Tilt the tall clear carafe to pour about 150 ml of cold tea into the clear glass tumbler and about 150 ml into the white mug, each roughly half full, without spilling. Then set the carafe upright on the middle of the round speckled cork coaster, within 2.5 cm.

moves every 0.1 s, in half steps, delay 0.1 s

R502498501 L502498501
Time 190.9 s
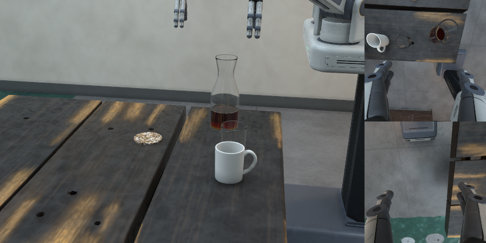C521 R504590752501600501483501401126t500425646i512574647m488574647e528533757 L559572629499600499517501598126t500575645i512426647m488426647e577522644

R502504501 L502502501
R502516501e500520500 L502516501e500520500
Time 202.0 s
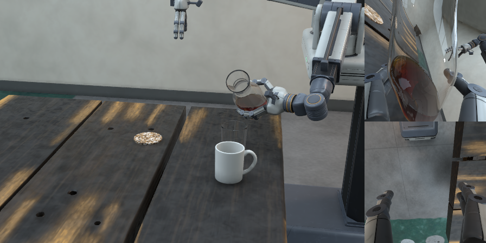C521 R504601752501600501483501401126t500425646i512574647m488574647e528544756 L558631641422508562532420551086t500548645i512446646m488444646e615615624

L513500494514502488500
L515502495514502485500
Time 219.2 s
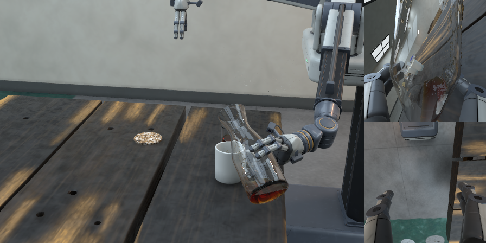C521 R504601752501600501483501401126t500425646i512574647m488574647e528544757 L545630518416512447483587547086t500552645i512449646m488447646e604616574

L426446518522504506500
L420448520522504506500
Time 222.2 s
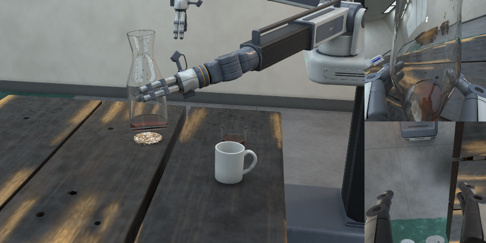C521 R504601752501600501483501401126t500425646i512574647m488574647e528544757 L479599551408522467479543588086t500552645i512449646m488447646e551584591

hold
hold
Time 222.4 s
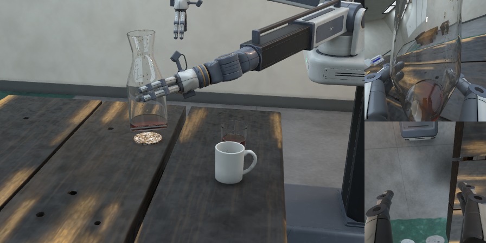C521 R504601752501600501483501401126t500425646i512574647m488574647e528544757 L479599551408522467479543588086t500552645i512449646m488447646e551584591

hold
hold
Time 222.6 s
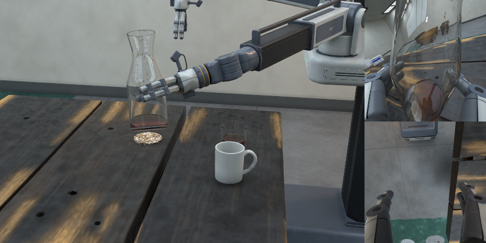C521 R504601752501600501483501401126t500425646i512574647m488574647e528544757 L479599551408522467479543588086t500552645i512449646m488447646e551584591

hold
hold
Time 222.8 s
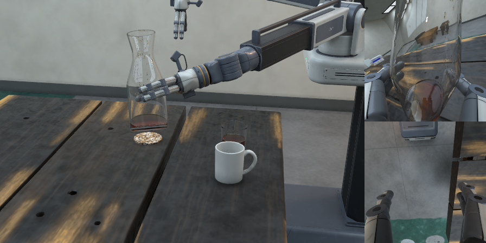C521 R504601752501600501483501401126t500425646i512574647m488574647e528544757 L479599551408522467479543588086t500552645i512449646m488447646e551584591

hold
hold
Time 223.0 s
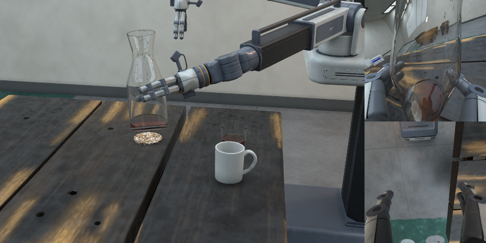C521 R504601752501600501483501401126t500425646i512574647m488574647e528544757 L479599551408522467479543588086t500552645i512449646m488447646e551584591

L497490512503500502500
L491488527506502501500
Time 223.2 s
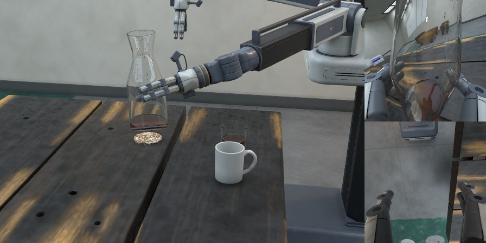C521 R504601752501600501483501401126t500425646i512574647m488574647e528544757 L479599551408522467479543588086t500552645i512449646m488447646e551584591

L484484542509502501500
L482484550511502502500
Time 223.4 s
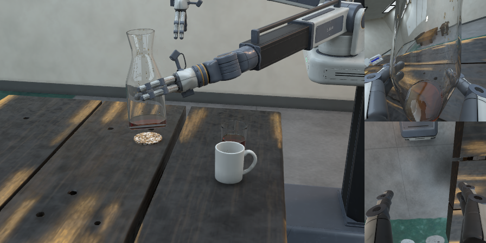C521 R504601752501600501483501401126t500425646i512574647m488574647e528544757 L478599553408522468479541589086t500552645i512449646m488447646e551584592

L481484563512502503500
L482484576514504504500
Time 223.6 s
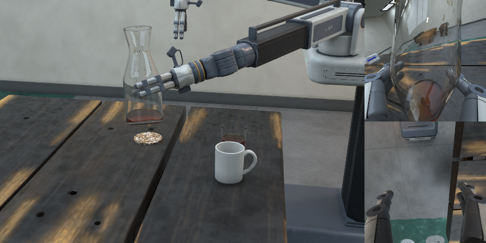C521 R504601752501600501483501401126t500425646i512574647m488574647e528544757 L476598558408523469479537591086t500552645i512449646m488447646e549583596

L484486588514504504500
L489490596517504503500
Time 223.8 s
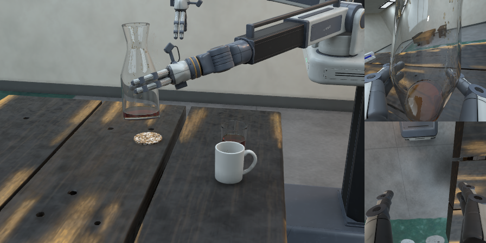C521 R504601752501600501483501401126t500425646i512574647m488574647e528544757 L473597566407523472480532593086t500552645i512449646m488447646e548582602

L494494599517504503500
L499498598517504503500
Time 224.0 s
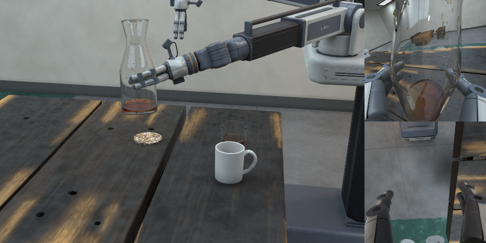C521 R504601752501600501483501401126t500425646i512574647m488574647e528544757 L472597576406523474481526595086t500552645i512449646m488447646e547581610

L504506598517504503500
L507512597517504503500
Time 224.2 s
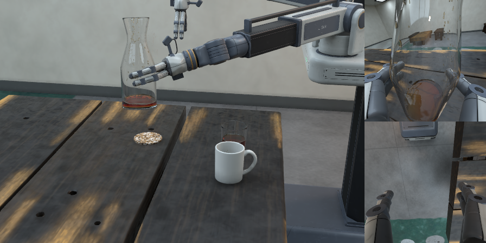C521 R504601752501600501483501401126t500425646i512574647m488574647e528544756 L471597589405524478482518597086t500552645i512449646m488447646e549582621

L508520596517506503500
L510528592515504502500
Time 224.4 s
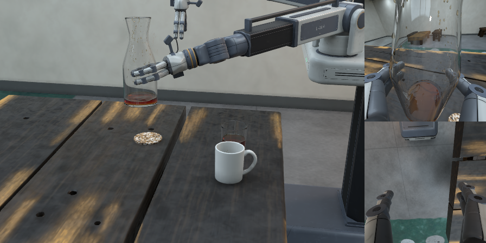C521 R504601752501600501483501401126t500425646i512574647m488574647e528544756 L471599597405524480482513598086t500552645i512449646m488447646e549583625

L511540586515504502500
L511552579513504501500
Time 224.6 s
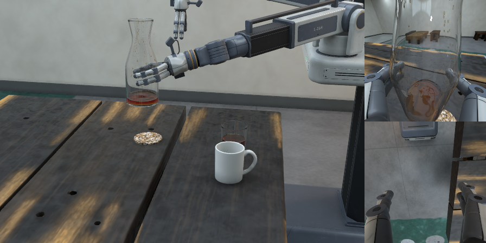C521 R504601752501600501483501401126t500425646i512574647m488574647e528544756 L472603607404524483484507598086t500552645i512449646m488447646e551586633

L511566563
L509576547502502501500
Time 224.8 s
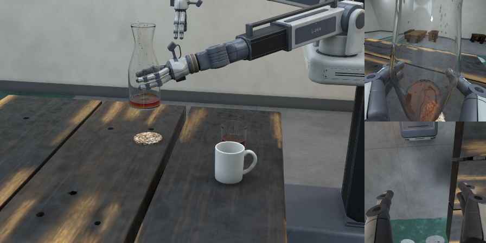C521 R504601752501600501483501401126t500425646i512574647m488574647e528544756 L473609615404524485485502599086t500552645i512449646m488447646e552590639

L507578530
L505574515
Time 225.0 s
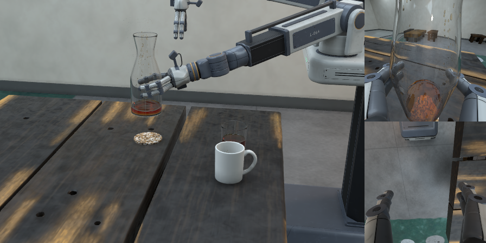C521 R504601752501600501483501401126t500425646i512574647m488574647e528544756 L474617621404524486485501599086t500552645i512449646m488447646e553598643

L503564507
L502552504
